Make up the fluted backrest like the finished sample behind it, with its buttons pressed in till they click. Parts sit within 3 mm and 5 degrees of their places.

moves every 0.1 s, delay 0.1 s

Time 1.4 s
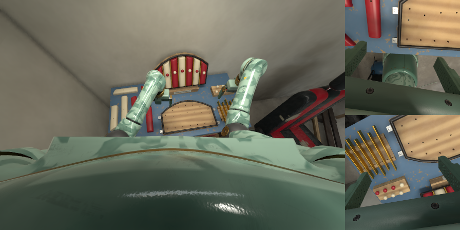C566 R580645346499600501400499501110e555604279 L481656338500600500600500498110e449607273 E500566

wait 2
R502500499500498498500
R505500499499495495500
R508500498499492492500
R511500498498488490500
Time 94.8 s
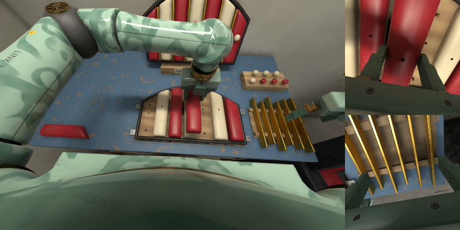C566 R615597293501600500600499494110e632512229 L518599314498600499600502494052e450540318 E503566

L523526498
L508523500
L500514501500499499500
hold
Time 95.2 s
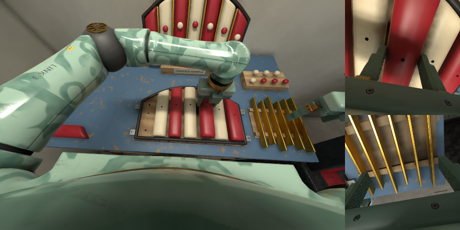C566 R615597292500600501600500494110e632512229 L532609312499600499600501493052e461547315 E503566

L500500500
hold
L500500500
L499502500
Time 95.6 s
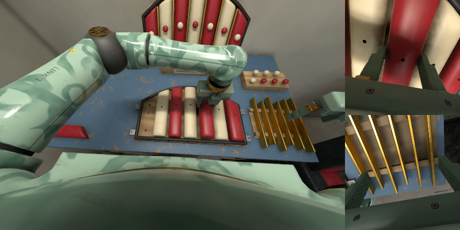C566 R615597292500600501600500494110e632512228 L532610312499600499600501494052e461548314 E503566

L499504500
L499505500500501500500
L500505500
L500505500
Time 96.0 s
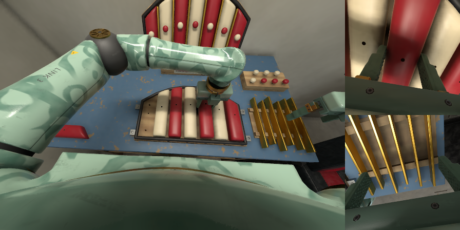C566 R615597292500600501600500494110e632512228 L532612312499600499600501494052e461549314 E503566

L500504499
L500504499500500500505
hold
L500502500500500500510
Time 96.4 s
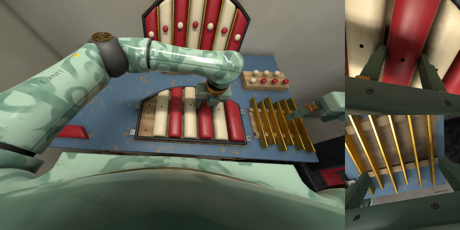C566 R615597292500600501600500494110e632512228 L532614312499600499600501494052e461550314 E503566

hold
L500500500
hold
hold
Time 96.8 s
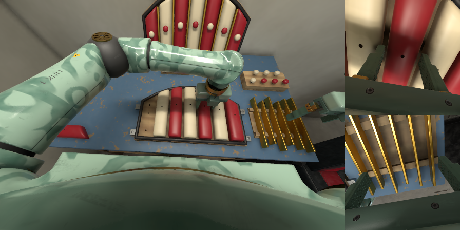C566 R615597292500600501600500494110e632512229 L532614313499600499600501494056e461550314 E503566

L500500500500500500497
hold
hold
hold
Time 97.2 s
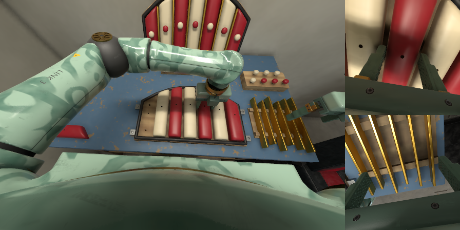C566 R615597292500600501600500494110e632512228 L532614313499600499600501494053e461550314 E503566

L500488499
L497476499500501500500
L480469499500506500500
L461470499500512500515
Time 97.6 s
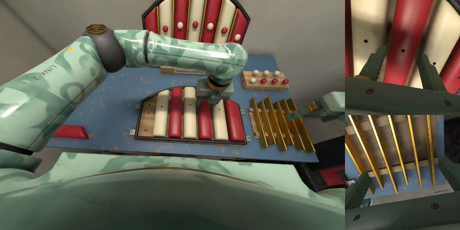C566 R615597292500600501600500494110e632512228 L531608312499600499600501492053e460547315 E503566

L446480500500517499500
L438491500500520500500e438502505
L434498499500521501500e435507500
L433500498500521501500e434507494
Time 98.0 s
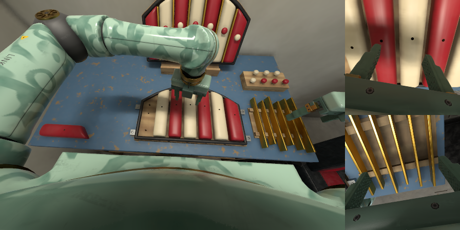C566 R615597292500600501600500494110e632512229 L508601312500600500594499467068e439543319 E503566

L433500498500521501500e434507488
L433501497500521501500e435507481
L433501496500520501500e435507474
L433501496500520501500e435506466
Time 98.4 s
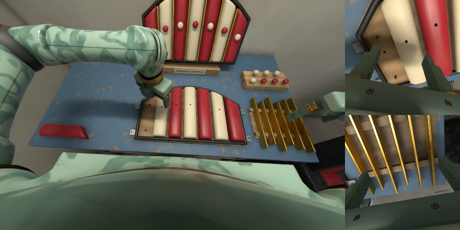C566 R615597292500600501600500494110e632511228 L480600311501600500580499440068e411546314 E503566

L433501495500520501500e437504459
L432501493500520502500e441502453
L433501492500520502500
L433501490499520501500
